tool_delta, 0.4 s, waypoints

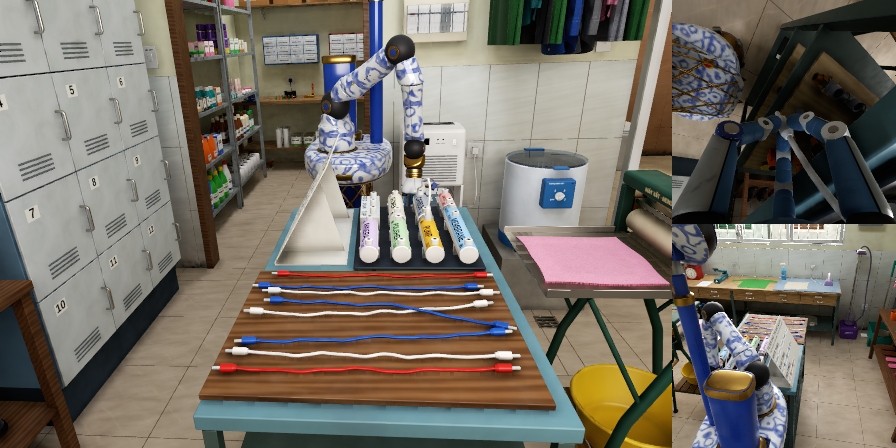R 252 602 1529, -4 98 -22, -5 -22 -97, 9, tips 0 -12 145, 11 6 146, -12 6 146. Base. Camera 1345, -1 37 93, 100 4 0

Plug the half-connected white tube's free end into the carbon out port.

R500501439500502499503t500519489i473486480m527486480 B500500500
